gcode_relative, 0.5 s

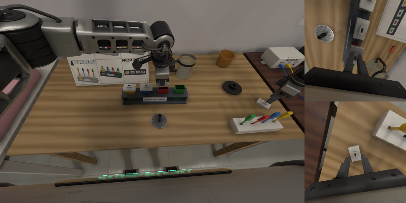R 395 -602 58, 0 -1 -100, -61 80 0, 34. L 460 -70 151, 18 -11 -98, 98 -5 18, 13. Base. Head -4 57. Camera 110 -4 527, 54 -3 -84, -6 -100 0

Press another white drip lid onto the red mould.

T2 G91 G1 X1.9 Y-2.3 Z-25.1 A-0.5 B0.0 C0.5 S0.0
